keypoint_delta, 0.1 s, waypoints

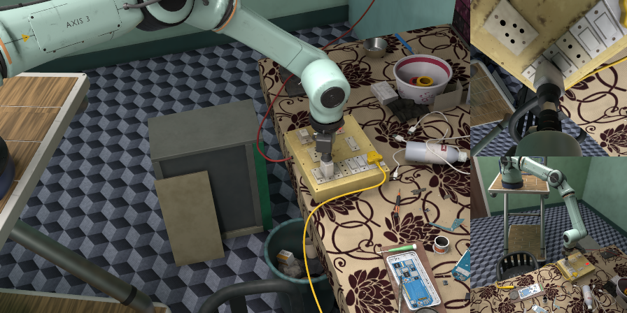R 95 922 925, 0 100 0, 97 0 -25, 0. Camera 1009, -8 69 72, 99 11 0

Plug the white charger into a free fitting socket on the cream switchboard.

R499504499501501500501501500
